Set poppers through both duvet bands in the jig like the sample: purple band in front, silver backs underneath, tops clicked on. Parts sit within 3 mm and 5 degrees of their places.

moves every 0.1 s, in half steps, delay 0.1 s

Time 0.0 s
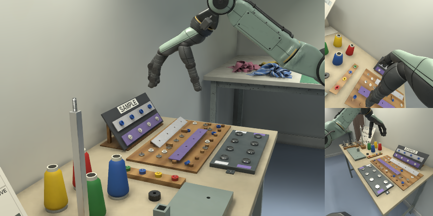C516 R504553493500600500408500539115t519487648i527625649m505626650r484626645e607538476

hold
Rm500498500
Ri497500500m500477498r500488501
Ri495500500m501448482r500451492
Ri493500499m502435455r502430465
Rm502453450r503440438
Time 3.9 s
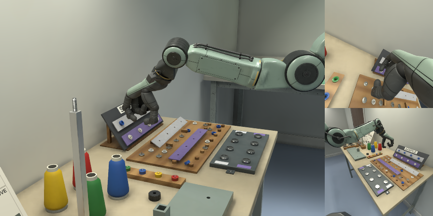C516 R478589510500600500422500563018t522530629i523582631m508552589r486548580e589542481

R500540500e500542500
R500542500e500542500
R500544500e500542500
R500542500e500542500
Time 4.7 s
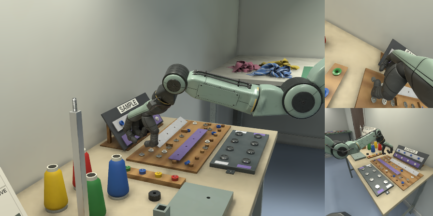C516 R478608510500600500422500563018t522530629i523582631m508552589r486548580e589561481

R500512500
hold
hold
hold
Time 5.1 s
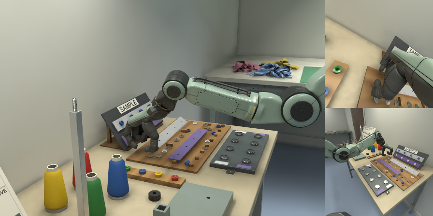C516 R478611510500600500422500563018t522530629i523582631m508552589r486548580e589566481

R502500499
R507490496
R513480495500502500500
R520484494500514500500
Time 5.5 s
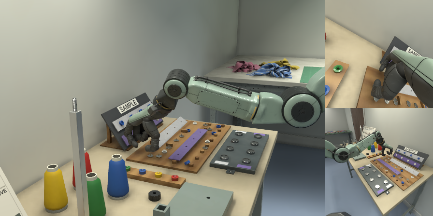C516 R479609510500600500423500563018t522530629i523582631m508552589r486548580e590567481

R523494492500526500500
R522504491500532500500
R519508492499532498500
R513514495499530498500
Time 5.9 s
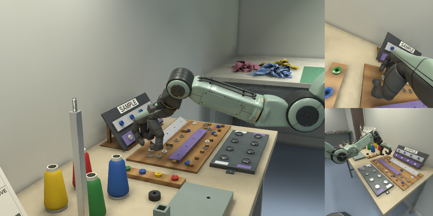C516 R484609508499600500436500577018t522530629i523582631m508552589r486548580e591568478

R508516498502524499500
R504510500502514499500
hold
R500500500
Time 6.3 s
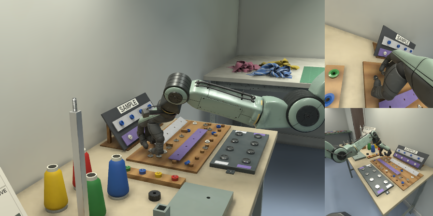C516 R485611508500600500448500586018t522530629i523582631m508552589r486548580e590568476

hold
hold
R499510498t500504500i500496500
R498518496t500505500i500495500
R499520498i501495500
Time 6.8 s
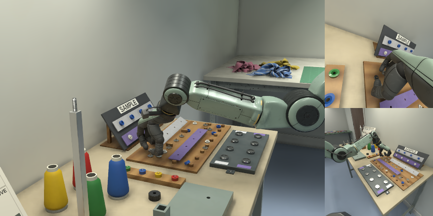C516 R485612508500600500448500585016t522531629i523580631m508552589r486548580e590567476

R500514500t500503500i501495500
R500508500i501495500
R500506500t500502500i500495500
Rt500502500i500495500
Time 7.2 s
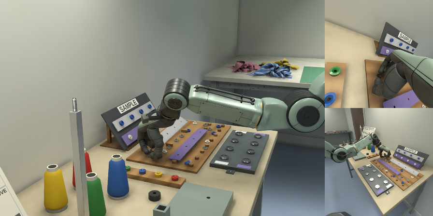C516 R485615507500600500448500585008t522536629i524573631m508552589r486548580e590568476

Rt500503500i500495500
Rt500503500i501495500
Rt500503500i501495500
Rt500500499i500498499
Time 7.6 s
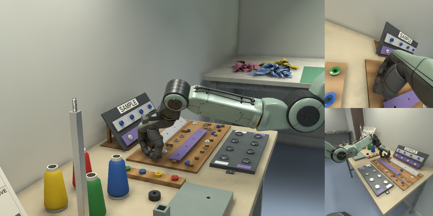C516 R485615507500600500448500585004t522538630i524570631m508552589r486548580e590568476

Rt500502498i500497498m500500497r500500497
R500498500m500500496r500500496
R500488500t501505498i501496498
R502474499m500500496r500500496
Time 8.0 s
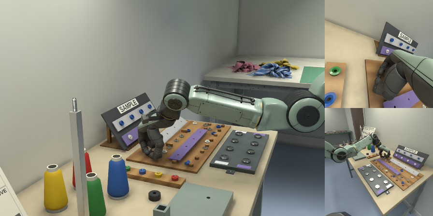C516 R485614507500600500448500585004t522537629i524569631m508552586r486548576e590568476

R510460497m500500496
R522454495t500505498m500500496r500501497
R550466492499502498500
R577482487
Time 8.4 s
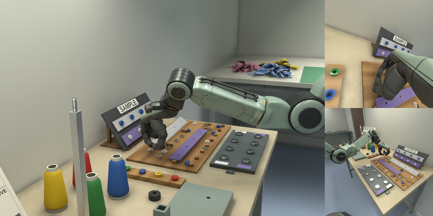C516 R489606507500600500448499585004t522537629i525569631m508552582r486549573e591569475

R594494482500504500500m500501499r500501498
R601500481
R603502482499504498500
R602502483498504496500
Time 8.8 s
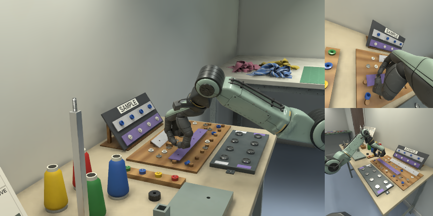C516 R509605503499600500450499587005t522537629i525569631m508553580r486550571e606580473

R601502481498504496500
R603502480499504498500
R603502480499504498500
R601502481
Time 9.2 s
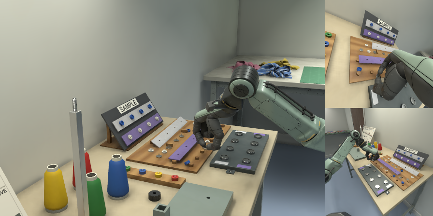C516 R532605499499600500453500588005t522537629i525569631m508553580r486550571e623589471

R597502483500504496500
R588504483
R572510487499502498500
R556518491499502498500
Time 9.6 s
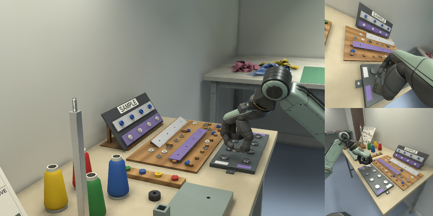C516 R552605495499600500455500589005t522537629i525569631m508553580r486550571e640595469

R535522493
R516522496
R504516498
R500506500
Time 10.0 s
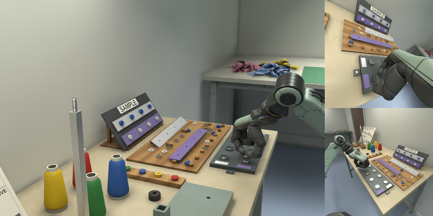C516 R559609494500600499455501589005t522537629i525569631m508553580r486550571e649596469

hold
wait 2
R501504502
R501508502
R501510502
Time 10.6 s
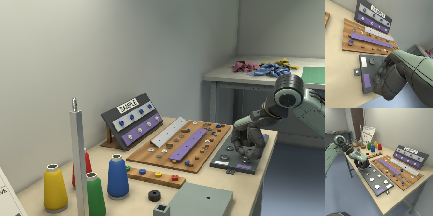C516 R559610494500600499455501589005t522537629i525569631m508553580r486550571e650596469

R500508500
R500506500
R500504500
hold
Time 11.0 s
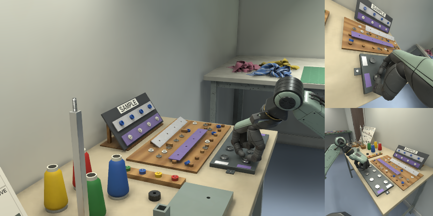C516 R559612494500600499455501589005t522537629i525569631m508553580r486550571e651596469

R500502500
hold
hold
Rt501504499i500497499
R500502500t500501500i500499500
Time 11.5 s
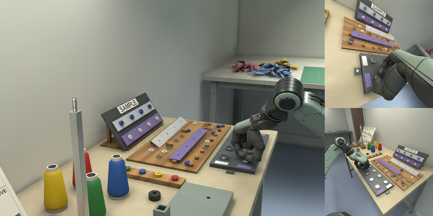C516 R559612494500600499455501589005t522537629i525569631m508553580r486550571e651596469

Rt500499500i500501500
R500500500
R500496500t500499500i500502500
R500490500t500498500i500502500
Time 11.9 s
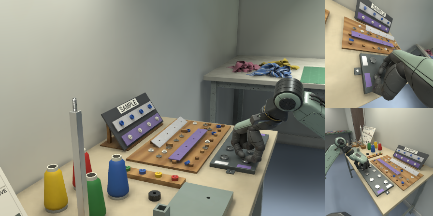C516 R559612494500600499455501589005t522537629i525569631m508553580r486550571e651596469

R498480501t500496500i499507500m500499503r500499503
R490472503500502500500t500494500i499509499m500499506r500499506
R469470505500504500500t500492500i498511499m500500507r500499506
R448476509500506500500t500495500i499507500m500500505r500499505
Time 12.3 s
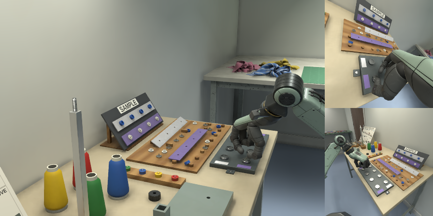C516 R558608494500600499456501590012t522533629i524576631m508552583r486549574e648596469

R426486514500510500500t500499499m500500503r500499503
R412496517500512500500t500502499m500500502r500500502
R404500519500514500500
R402498520501516502500t500501500r500500501
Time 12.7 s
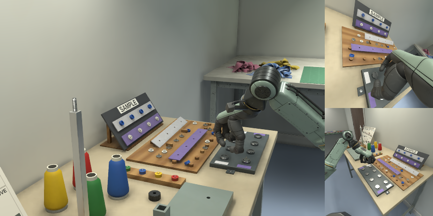C516 R540605497501600499463501593019t522530628i523583631m508552589r486548579e626591470

R400498521503516501500
R399500519501516502500
R401500518501516502500
R406498518501516502500
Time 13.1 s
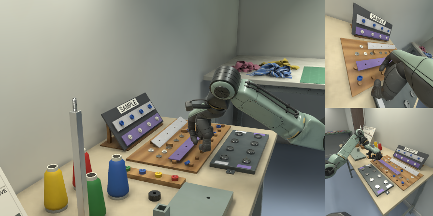C516 R521605501501600500474501596018t522530629i523583631m508552589r487548580e610583471

R410498518502514504500
R416500517502512504500
R429508515501510502500
R445518511499508503500
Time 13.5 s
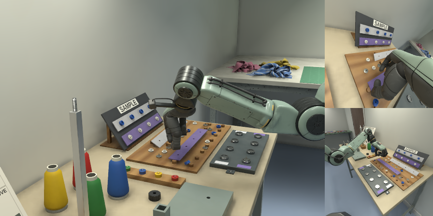C516 R499605505501600500485500599018t522530629i523583631m508552589r487548580e589567472

R465526507499506503500
R486526503
R496516500501502502500
R500506500
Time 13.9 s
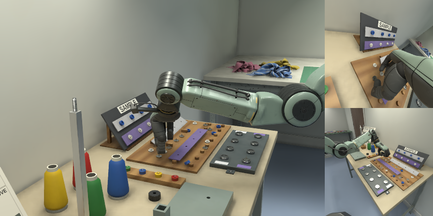C516 R492610507501600500489500599018t522530629i523583631m508552589r487548580e585563473

R500500500501500502500
hold
hold
R500512500t500502500i500497500
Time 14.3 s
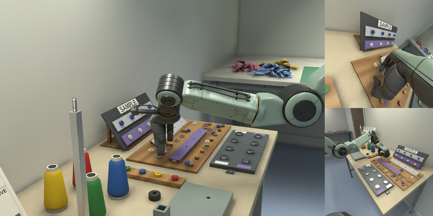C516 R492610507500600500489500599018t522530629i523583631m508552589r487548580e585563472

R500522500t500505500i501495500
R500524500i501495500
R500518500i501495500
R500510500t500502500i500495500
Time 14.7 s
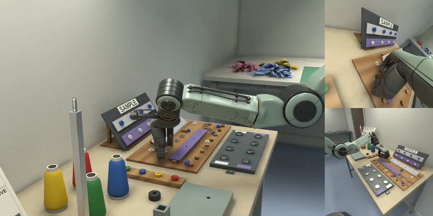C516 R492614507500600500489500599013t522534629i524578631m508552589r487548580e585563472

R500504500i500495500
Rt500502500i500495500
Rt500503500i501495500
Rt500504500i501495500
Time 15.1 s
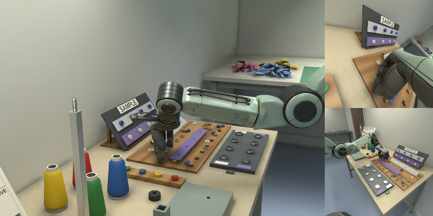C516 R492616507500600500489500599007t522536629i524573631m508552589r487548580e585563472

Ri501495500
Rt500500499i500499499
Rt500502498i500497497m500500498r500501498
R500500500m500500496r500500496
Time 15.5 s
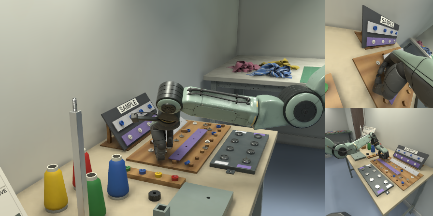C516 R492615507500600500489500599004t522537629i525569632m508552589r487548580e585563472

R500488500t500504499i500496499
R503474501m500500496r500500496
R510460502500498500500m500500496r500500497
R523454501m500500496r500501497
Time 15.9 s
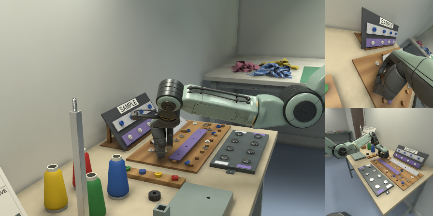C516 R493612507500600500489500599005t522537629i524569631m508553584r487549575e586564473

R547466503500498500500
R567484503500496500500
R584494506499494498500t501504498m500500499r500501498
R593498505499494498500
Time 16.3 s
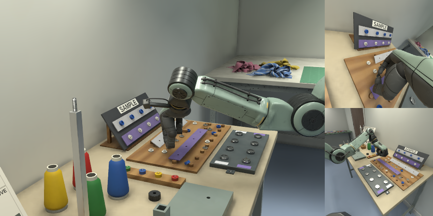C516 R502605507499600500487499599005t522537629i524569631m508553581r487549573e593571473

R598502505499494498500
R602504505501492497500
R603502507501492497500
R603502507499494498500
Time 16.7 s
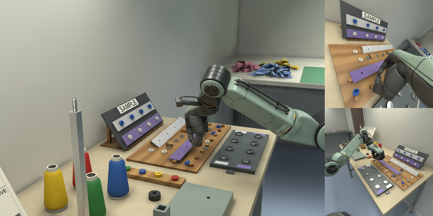C516 R523605508499600500482500598005t523537629i524569631m508553581r486550571e611584473

R603502507499494498500
R605504506499492498500
R600504506501492497500
R593502505501494497500
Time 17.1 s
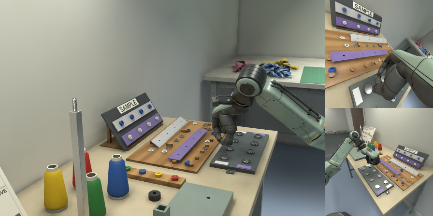C516 R545605510499600500476500597005t523537629i524569631m508553581r486550571e631592473

R581506503499496498500
R564514502
R542520503501498497500
R522524502
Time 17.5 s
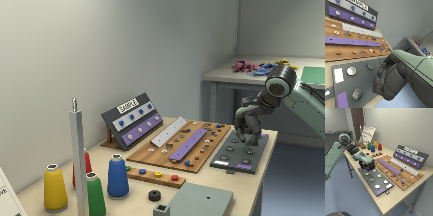C516 R563606511499600500473500596005t523537629i524569631m508553581r486550571e647596471

R509518500
R502508499
R500502500
hold
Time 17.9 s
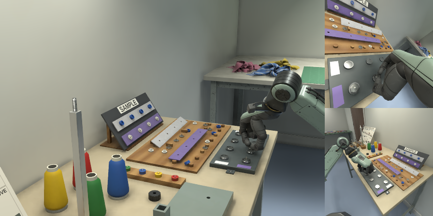C516 R566610511500600500472500596005t523537629i524569631m508553581r486550571e652596470

hold
R498504501
R498508501
R500510500
R500508500
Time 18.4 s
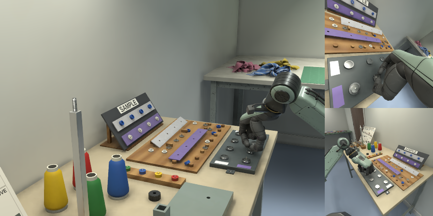C516 R566611511500600500472500596005t523537629i524569631m508553581r486550571e652596470

R500506500
R500504500
hold
R500502500
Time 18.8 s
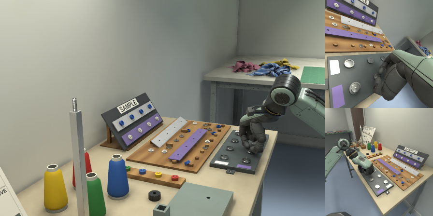C516 R566612511500600500472500596005t523537629i524569631m508553581r486550571e653596470

hold
hold
Rt500502499i500498499
R500504500t500501500i500500501
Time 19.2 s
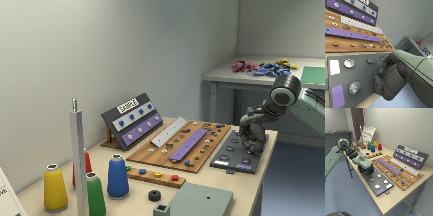C516 R566612511500600500472500596005t523537629i524569631m508553581r486550571e653596470

R500502500t500499500i500501500
R500500500t500499500
R500498500t500498500i500502500
R498492501t500498500i499503500
